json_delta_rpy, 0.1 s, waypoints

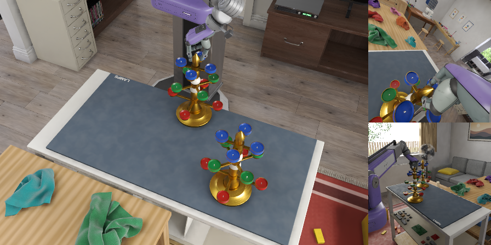R 512 373 313, 0 1 -100, 59 -81 -1, 6, tips 14 28 121, 15 66 123, 7 32 72, -8 28 66, -17 31 57. Base. Camera 1416 890 1163, -55 -35 -76, -53 85 0

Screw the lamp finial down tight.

{"arm": {"position": {"x": 0.0, "y": -0.4, "z": 0.0}, "rotation": {"roll": -0.5, "pitch": 0.4, "yaw": -2.9}, "grip": 0.00, "thumb": {"thumb_x": 2.6, "thumb_y": 16.2, "thumb_z": -5.5}, "index": {"index_x": 2.1, "index_y": -15.9, "index_z": -3.7}, "middle": {"middle_x": 0.0, "middle_y": -0.1, "middle_z": -1.1}, "ring": {"ring_x": -0.1, "ring_y": 0.5, "ring_z": -2.2}, "little": {"little_x": 0.6, "little_y": -0.2, "little_z": 1.1}}, "base": {"forward": -0.1, "left": 0.2, "turn_left": 0.0}}
